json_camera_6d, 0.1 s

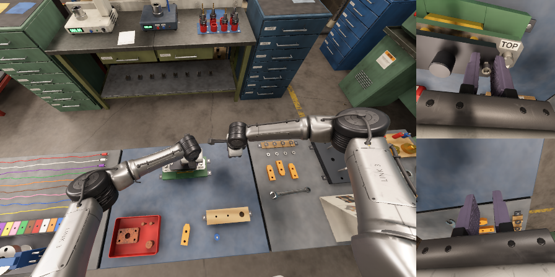R 112 65 722, 0 46 89, -8 -88 46, 23. L -72 116 755, 0 46 89, 100 -7 4, 19. Base. Camera 1690, 0 -46 -89
{"right": {"position": [0.112, 0.065, 0.722], "rotation": [-0.997, 0.074, -0.038, -0.083, -0.884, 0.461], "gripper": 0.023}, "left": {"position": [-0.072, 0.116, 0.755], "rotation": [-0.083, -0.882, 0.463, 0.997, -0.074, 0.039], "gripper": 0.019}, "base": [0.000, 0.000, 0.000]}

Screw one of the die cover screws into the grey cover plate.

{"right": {"position": [0.112, 0.065, 0.722], "rotation": [-0.997, 0.073, -0.036, -0.082, -0.883, 0.461], "gripper": 0.023}, "left": {"position": [-0.070, 0.116, 0.755], "rotation": [-0.086, -0.882, 0.463, 0.996, -0.076, 0.040], "gripper": 0.027}, "base": [0.000, 0.000, 0.000]}
